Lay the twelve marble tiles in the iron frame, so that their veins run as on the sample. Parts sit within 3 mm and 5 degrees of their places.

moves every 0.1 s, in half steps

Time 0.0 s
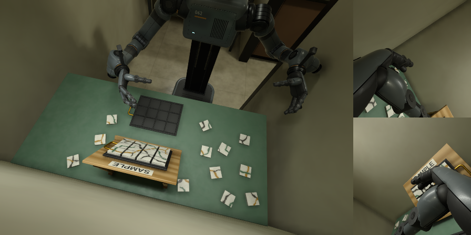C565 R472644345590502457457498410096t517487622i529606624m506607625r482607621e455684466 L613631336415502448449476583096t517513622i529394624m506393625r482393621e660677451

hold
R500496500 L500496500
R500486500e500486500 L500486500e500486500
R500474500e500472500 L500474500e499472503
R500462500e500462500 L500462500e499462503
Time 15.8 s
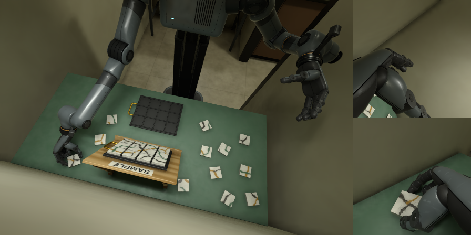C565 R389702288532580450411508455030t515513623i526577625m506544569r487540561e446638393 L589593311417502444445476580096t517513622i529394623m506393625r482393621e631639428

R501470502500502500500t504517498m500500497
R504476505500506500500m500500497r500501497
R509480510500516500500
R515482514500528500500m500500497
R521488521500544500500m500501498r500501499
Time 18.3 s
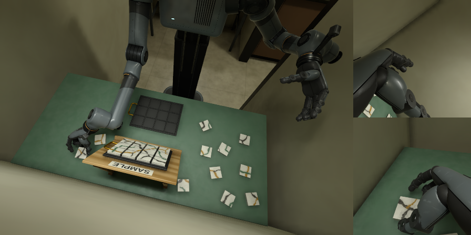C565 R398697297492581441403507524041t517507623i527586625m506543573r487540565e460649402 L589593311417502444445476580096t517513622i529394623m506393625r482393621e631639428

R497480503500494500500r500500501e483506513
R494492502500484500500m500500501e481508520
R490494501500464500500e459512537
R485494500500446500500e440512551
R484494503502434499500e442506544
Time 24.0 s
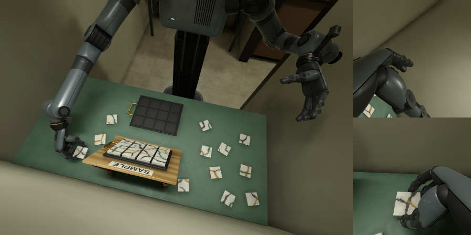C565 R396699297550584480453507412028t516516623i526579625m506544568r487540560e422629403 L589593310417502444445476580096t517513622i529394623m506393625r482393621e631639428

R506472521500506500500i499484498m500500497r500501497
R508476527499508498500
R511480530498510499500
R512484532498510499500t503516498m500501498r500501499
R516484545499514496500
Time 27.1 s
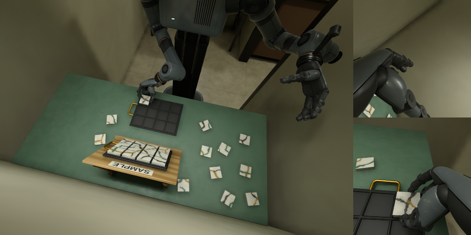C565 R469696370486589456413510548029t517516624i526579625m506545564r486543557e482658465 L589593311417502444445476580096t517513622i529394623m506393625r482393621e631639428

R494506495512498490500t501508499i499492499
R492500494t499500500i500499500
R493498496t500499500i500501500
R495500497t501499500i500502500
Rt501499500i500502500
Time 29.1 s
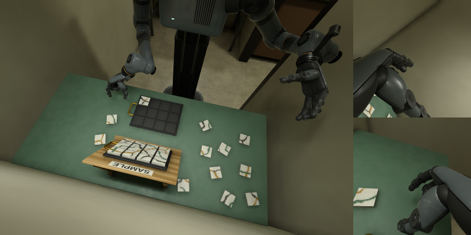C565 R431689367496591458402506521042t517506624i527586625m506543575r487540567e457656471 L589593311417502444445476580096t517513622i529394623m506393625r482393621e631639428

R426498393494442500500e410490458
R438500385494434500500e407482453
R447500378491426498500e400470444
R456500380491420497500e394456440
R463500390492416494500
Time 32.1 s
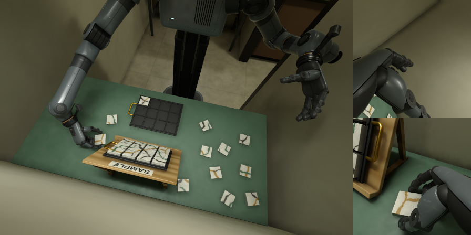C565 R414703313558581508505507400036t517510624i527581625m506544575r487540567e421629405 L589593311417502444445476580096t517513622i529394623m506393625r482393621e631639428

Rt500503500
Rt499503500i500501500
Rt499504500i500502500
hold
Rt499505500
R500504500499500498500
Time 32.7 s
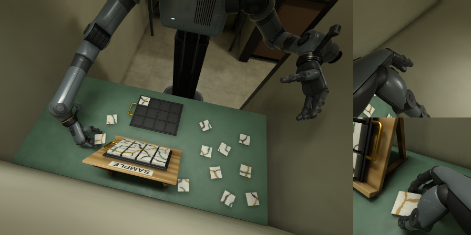C565 R414703313558581509505507400033t518512624i527580625m506544575r487540567e421629405 L589593311417501444445476580096t517513622i529394623m506393625r482393621e631639428

R500502500t499505500
R501500498
Rt499502500i500497500
R500498500t499508499i499491499m500500498r500500498
R500488500t500514498i499485498m500500497r500500497
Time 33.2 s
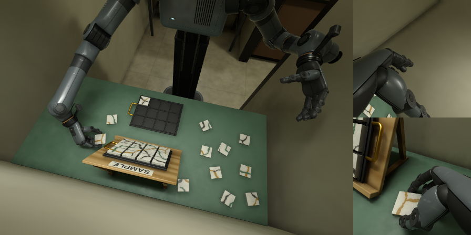C565 R414703313558581509505507400030t517514624i526578625m506544574r487540566e421629405 L589593311417502444445476580096t517513622i529394623m506393625r482393621e631639428

R499474502t501516498i499485497m500500497r500500497
R501470516t503517498i499483497m500500497r500500497
R506472534m500500497r500500497
R512476553m500500497r500500497e462500582
R518478566i499484497m500500497r500500497e463494592
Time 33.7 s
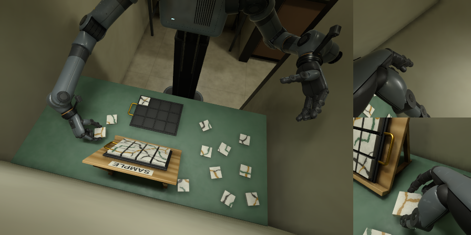C565 R415696321558581509505507400029t516515624i526577625m506544569r487540561e414629419 L589593311417502444445476580096t517513622i529394623m506393625r482393621e631639428

R520484573t503515498i499485498m500500497r500500497e469492593
R522484575i499486498m500500497e474488589
R526486580t503514498m500500497r500501498
R529486589t503513498i499487497m500500497
R537486604501500498500i499487498m500501498
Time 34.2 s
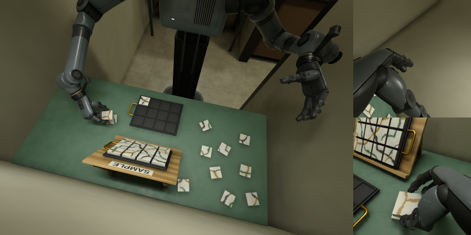C565 R422692344558581508504507400029t516515624i526577625m506544564r487541558e407625445 L589593310417502444445476580096t517513622i529394623m506393625r482393621e631639428

R547486615501500496500i499488498r500501499
R556488619501500496500t503514498i499487498e495440604
R566490616501500496500i499486497r500501499
R578494608501500496500t503514498r500501499
R588500599503502495500
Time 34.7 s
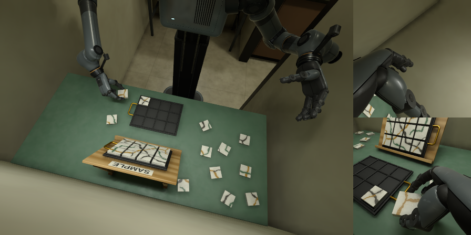C565 R439689375561579507502507400030t517515624i526577625m506545564r486543556e407609472 L589593311417501444445476580096t517513622i529394623m506393625r482393621e631639428

R602504582503504495500t503516498i499485498
R613504562500506494500t503517497i499484497
R612502533500506494500e522518533
R605500508501506496500t503516498e554578547
R607500483499508498500
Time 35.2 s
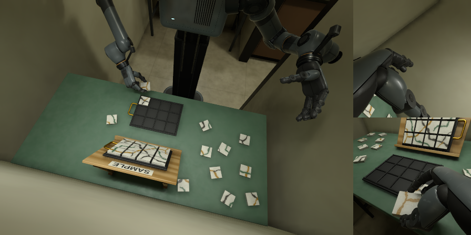C565 R469689385564576504497508400029t517515623i526577625m506545564r486543556e413610484 L589593311417502444445476580096t517513622i529394623m506393625r482393621e631639428

R616502461500512500500i498485497
R616502442501514502500
R610500429499514504500t502515498
R600500422500516506500
R588500426500520506500
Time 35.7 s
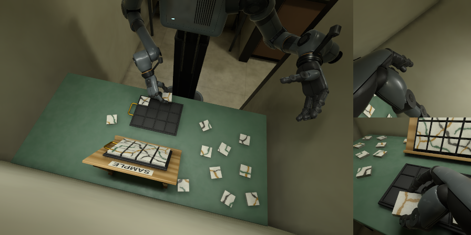C565 R498690367562578496483508402029t517515624i526577625m506545564r486543556e445646482 L589593310417502444445476580096t517513622i529394623m506393625r482393621e631639428

R569502438500520506500t503515498
R552508451500520506500
R535514469499516504500
R518516484499512502500
R507512494
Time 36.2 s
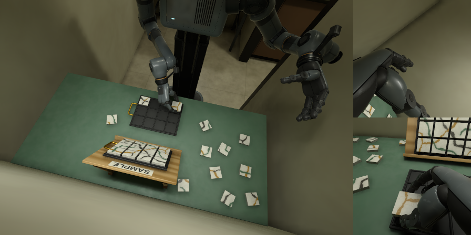C565 R509693357558581487469508405029t517515624i526577625m506545564r486543556e467655474 L590593311417502444445476580096t517513622i529394623m506393625r482393621e631639428

hold
hold
hold
R500510506505504517500e496504493
R500520513512506532500e500508485
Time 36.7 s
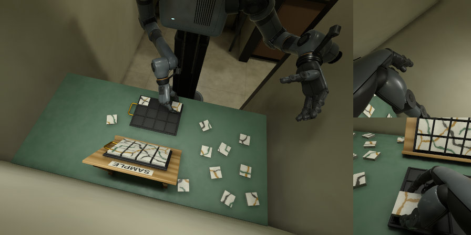C565 R509695358550586489466507406029t517515624i526577625m506545564r486543556e468656474 L589593311417502444445476580096t517513622i529394623m506393625r482393621e631639428

R502516506513504530500e494510473
R505506496512500519500t502512499i499489499e483512463
R504502493t501504500i500496500
R503500491503500503500t500499500i500501500
R505500494t500499500i500501500
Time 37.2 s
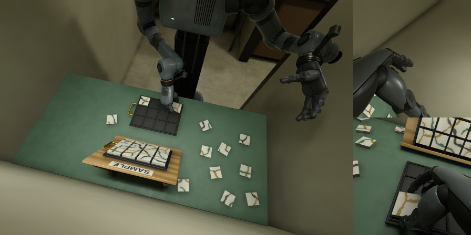C565 R509697358539592495465510407032t516512624i526578625m506545564r486543556e466658467 L589593311417502444445476580096t517513622i529394623m506393625r482393621e631639428

Rt500499500i500502500
R501500498t500499500i500503500
Rt500495500i500506500m500499505r500498504
Rm500500506r500497506
Rm500500506r500498507
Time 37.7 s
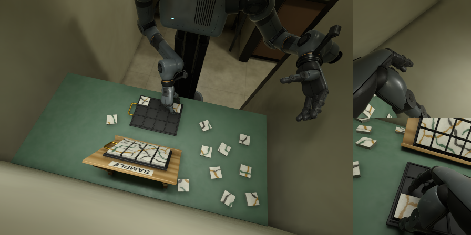C565 R510697357539592495465510407039t517509624i527584625m506544569r487540561e467658467 L589593311417502444445476580096t517513622i529394623m506393625r482393621e631639428

Rm500500506r500499506
R501492502498500499500t500498500i500502500m500499505r500500504
R499478502491500497500r500500503
R489470505488504495500m500500502
R474474512491512492500
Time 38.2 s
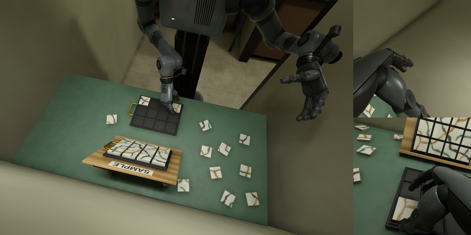C565 R508692358541590488463505407042t517506624i527586625m506544575r487540566e466657470 L589593311417502444445476580096t517513622i529394623m506393625r482393621e631639428

R447480518494524487500
R416486525492536479500e502468568
R397492525489546476500e512460576
R385498520487550479500
R380500511490552486500e538472543
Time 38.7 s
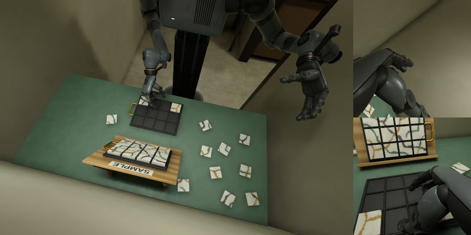C565 R483689363548580463431508428042t517506624i527586625m506544575r487540567e469649487 L589592311417502444445476580096t517513622i529394623m506393625r482393621e631639428

R382502502494552493500e525490515
R384502489498552499500e506506492
R385500478501550502500e485520471
R385500470503548503500e477530452
R387498463506548505500e465536438
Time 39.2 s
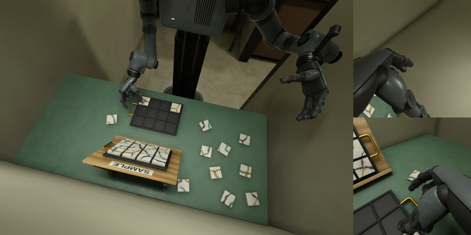C565 R450689357527579445406508466042t517506624i527586625m506544575r487540567e469651483 L589593311417502444445476580096t517513622i529394623m506393625r482393621e631639428

R394502459507546504500e470536428
R404510458505540503500e482534424
R422516463502534501500e472524435
R440518468502526501500e469514447
R458520477501516502500e482508461
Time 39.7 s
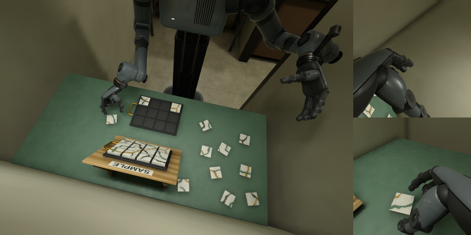C565 R428693347508582443400507496042t517506624i527586625m506544575r487540567e461658466 L589593310417502444445476580096t517513622i529394623m506393625r482393621e631639428

R473522487500510500500
R488516493500506500500
hold
hold
hold
hold
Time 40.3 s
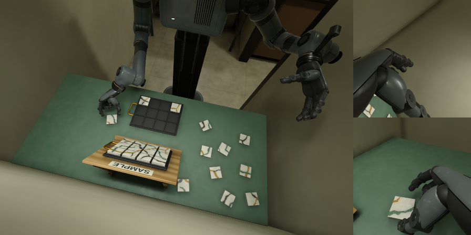C565 R426696346506582443400507500042t517506624i527586625m506544575r487540567e460659463 L589593311417502444445476580096t517513622i529394623m506393625r482393621e631639428

R501516489
R503530480500498500500t500501500i500498500
R503530480t500502500i500497500
R502524487t500507500i499493500m500500498r500500498
R501518496t500503500i500496500m500499500r500501500
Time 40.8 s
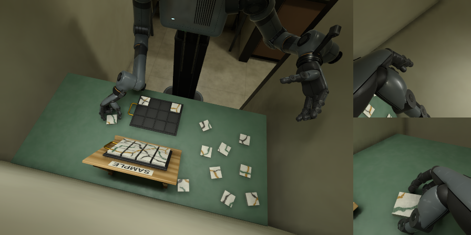C565 R426702342506582443400507499038t517509624i527582625m506544575r487540566e461660459 L589593310417502444445476580096t517513622i529394623m506393625r482393621e631639428

R500512500t500507500i499495500m500500501r500500501
R500506500t500501500m500500501r500500501
Rt500507500i499491499m500500498r500500498
Rt500512499i499487498m500500497r500500497
Rt500514499i499487498m500500497r500500497
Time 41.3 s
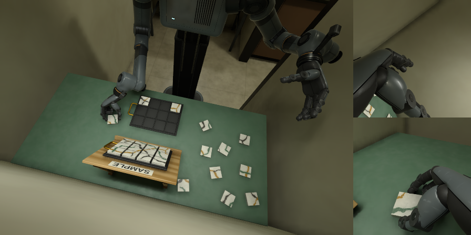C565 R426703342507581442400508499031t517512624i526576625m506544573r487540565e461660459 L589593311417501444445476580096t517513622i529394623m506393625r482393621e631639428

Rt501518498i499485497m500500497r500500497
Rm500500497r500500497
R498502501i499485497m500500497r500500497
R498488501m500500497r500500497
R500472500501498502500m500500497
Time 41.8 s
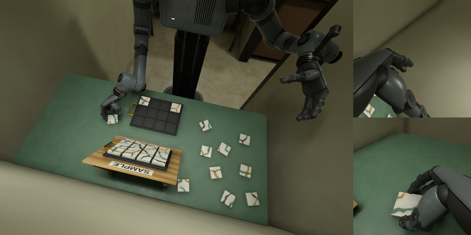C565 R426702342507582443400508499030t516513624i526575625m506544569r487540560e461660459 L589593311417502444445476580096t517513622i529394623m506393625r482393621e631639428

R510460505500490500500m500500497r500501497e487494519
R524456518500478500500e476488538
R544458529498458501500t503516498i499486497m500500497e464476563
R561462536498440501500m500501498r500501499e446460579
R574472538498426499500t503515498m500501498e421442578
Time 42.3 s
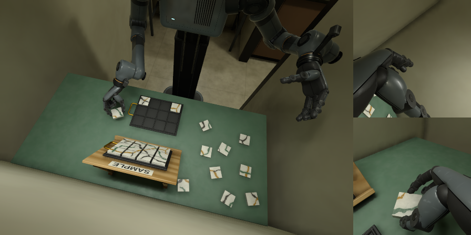C565 R436691348523581446405507470030t516513624i526575625m506544564r487542557e453654471 L589593311417502444445476580096t517513622i529394623m506393625r482393621e631639428

R586482535497416497500i499487497r500501499e395426561
R589492526497412497500i499487498e373416528
R591498517499410496500
R590500509499410496500
R586498501499410498500t504513499
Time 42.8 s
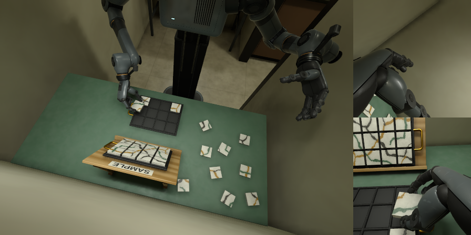C565 R461689356557579478456507410030t516514623i526576625m506545563r486543556e420633473 L589593311417501444445476580096t517513622i529394623m506393625r482393621e631639428

R580498495502416499500t504512499i499487498
R570498490502424499500t503511499i499488498e427430367
R562498486500430500500e464460379
R563496481500434500500e484480384
R562496477501436502500
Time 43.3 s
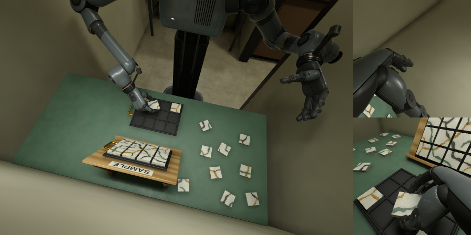C565 R481690355557579520524507403030t517513624i526576625m506545563r486543556e403618441 L589593311417502444445476580096t517513622i529394623m506393625r482393621e631639428

R565498472501434502500
R575498463499426502500
R585500456497420503500
R580502455497424503500
R568506461499434502500
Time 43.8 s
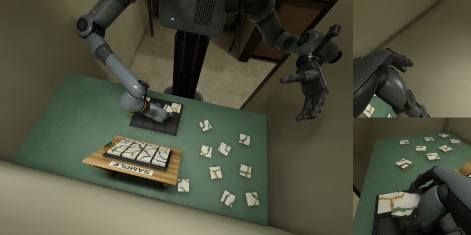C565 R500690347531581550580507440030t517513624i526576625m506545563r486543556e417626407 L589593310417502444445476580096t517513622i529394623m506393625r482393621e631639428

R550506471498450501500
R535506479498466501500
R519506488498480501500
R510506493498488501500
R505504496
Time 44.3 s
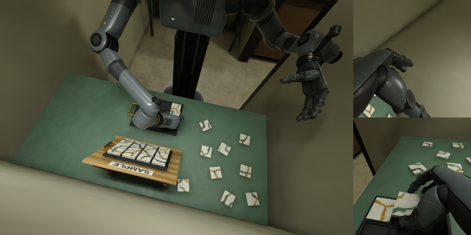C565 R508692342514582556594507467030t517513624i526576625m506545563r486543556e432628392 L589593311417502444445476580096t517513622i529394623m506393625r482393621e631639428

hold
R500500500500500500500
hold
hold
R495508504
R489516505498498499500
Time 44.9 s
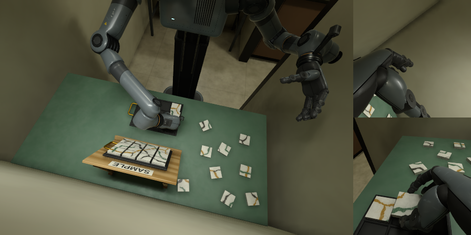C565 R508694342513582556594507468030t517513624i526576625m506545563r486543556e432628392 L589593311417502444445476580096t517513622i529394623m506393625r482393621e631639428

R491518505484498496500
R499516502473500493500
R499510504471500494500
R498504507477500494500t501509499i499491498
R495502510489500497500t501503500i500497500
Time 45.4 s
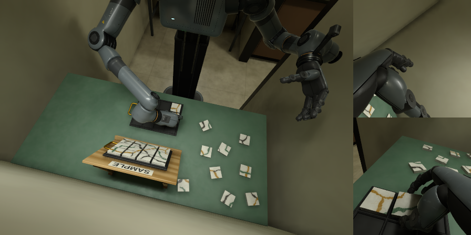C565 R507697343518591539595495468031t517513624i526576625m506545563r486543556e427630399 L589593311417502444445476580096t517513622i529394623m506393625r482393621e631639428

R495500510t500499500i500501500
R497500505t500499500i500501500
Rt500498500i500502500
Rt500498500i500502500
Rt500494500i501507500m500499505r500499504
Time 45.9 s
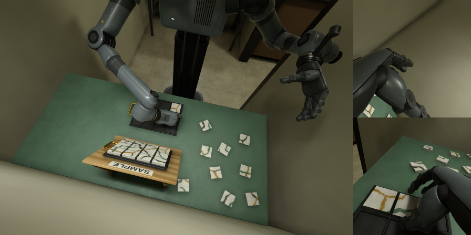C565 R506697344517591539595495468035t517510624i526579625m506545564r486543556e426631401 L589593311417502444445476580096t517513622i529394623m506393625r482393621e631639428

Rt500497500m500498507r500498506
Rm500498507r500498508
R500498500t500499500i500503500m500500506
R502484499501500510500m500501504r500500504
R504470499504502520500t500499500m500501503
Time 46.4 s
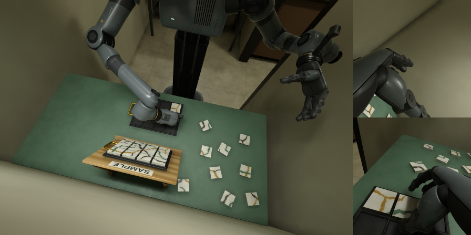C565 R506695343513591539595500468041t517507624i527586625m506543573r487540565e425630400 L589593311417502444445476580096t517513622i529394623m506393625r482393621e631639428

R509470502505508515500
R516478504507516504500r500500501e493488498
R532482501515532494500m500500501e495500506
R546486495524550489500
R558494485528566483500
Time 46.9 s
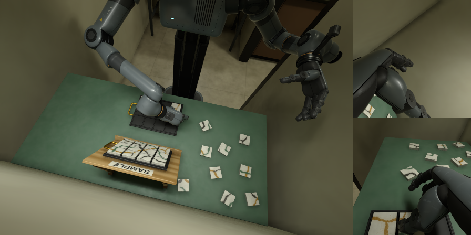C565 R515689343526584547581507442042t517506624i527586625m506544575r487540567e424628399 L589593311417502444445476580096t517513622i529394623m506393625r482393621e631639428

R563500473525576480500
R559502461518574482500
R551504455507568489500
R549502448499564498500
R550498435495564506500
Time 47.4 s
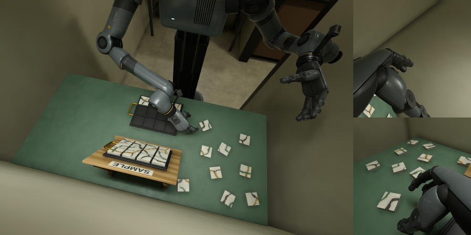C565 R531689330559576526531509405042t517506624i527586625m506544575r487540567e431639406 L589593311417502444445476580096t517513622i529394623m506393625r482393621e631639428

R550498414494568516500
R551502397495572525500
R544508397497566524500e628518460
R536514410497554520500e605490448
R523516430498538515500e582484459
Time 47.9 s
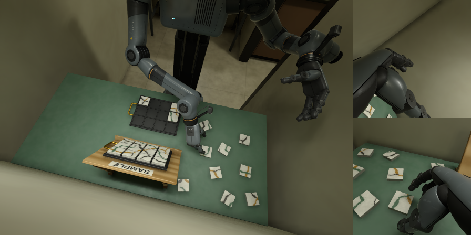C565 R543691304550587494475507403042t517506624i527586625m506544575r487540567e461648400 L590593310417502444445476580096t517513622i529394623m506393625r482393621e631639428

R513518454498526509500
R506518471499516504500
R503516482499508502500
R500510492499504502500
hold
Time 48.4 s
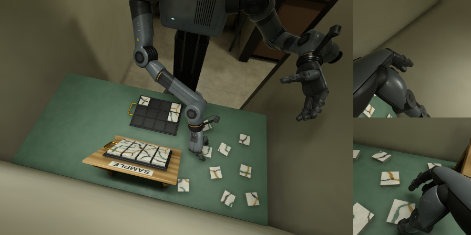C565 R544695298546588488465506407042t517506624i527586625m506544575r487540567e471646396 L589593311417502444445476580096t517513622i529394623m506393625r482393621e631639428

hold
hold
R507514504
R515528508500498500500t500501500i500498500e505496496
R515530508t500502500e502492491
R509524503t500507500i499493500m500500497r500500498e502494491
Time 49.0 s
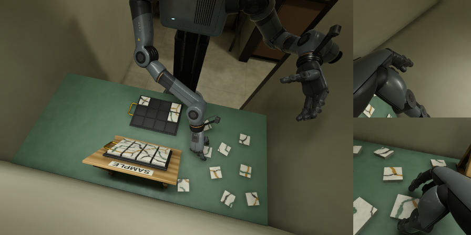C565 R546700299545588488465506406040t517507624i527585625m506544575r487540567e472645395 L589593311417502444445476580096t517513622i529394623m506393625r482393621e631639428

R503518503t500503500i500497500m500501500r500499500e503498497
R501512502t500507500i500495500m500500501r500500501
Rt500502500i500495500r500500501
R500502500t500502500
Rt500503500i500499500
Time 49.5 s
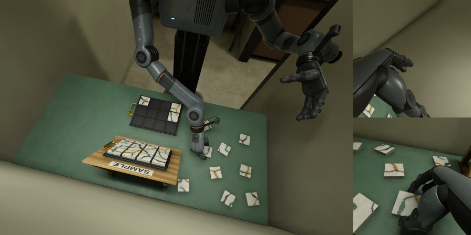C565 R547702300546588489465506406032t517512624i526578625m506544575r487540567e473645395 L589593311417502444445476580096t517513622i529394623m506393625r482393621e631639428

Rt500502500i500496499m500500499
Rt500509499i499490498m500500497r500500498
Rt501515498i499485497r500500497
R500500500t501516498m500500497r500500497
R500486500t501518498i499485497m500500497r500500497
R498472501m500500497r500500497
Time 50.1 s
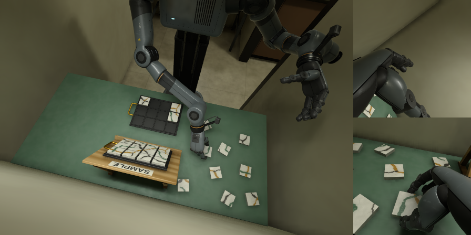C565 R547700300546588489465506406029t516513623i526576625m506544571r487540563e473645395 L589593310417502444445476580096t517513622i529394623m506393625r482393621e631639428

R496462507499496498500i499484497m500500497r500500497
R491462517499490498500m500500497r500500497
R484466532499484496500
R478472544498478494500t504515498i499485497m500500497r500501497
R463474565498466488500e399506532
